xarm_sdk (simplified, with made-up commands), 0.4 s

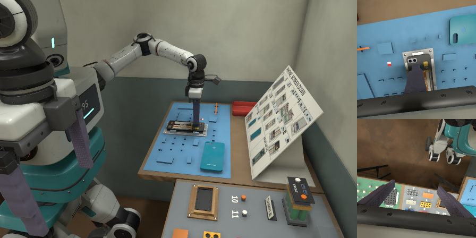R 292 -331 285, 0 0 -100, 0 100 0, 128. L 453 333 42, 0 0 -100, -4 -100 0, 0. Base. Camera 522 -582 568, -14 86 -49, 99 14 -3
right.set_servo_cartesian([291.8, -330.6, 285.4, 179.9, 0.0, 179.9])
right.set_gripper_position(850)
left.set_servo_cartesian([453.1, 332.5, 41.7, -179.8, -0.2, -2.3])
left.set_gripper_position(0)
base.move(0.0, 0.0, 0.0)

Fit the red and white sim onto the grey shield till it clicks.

right.set_servo_cartesian([292.1, -330.3, 285.3, 180.0, 0.0, 179.9])
left.set_servo_cartesian([459.2, 401.5, 40.9, -179.9, -0.2, -4.6])
left.set_gripper_position(133)
base.move(-0.1, 0.0, 0.0)
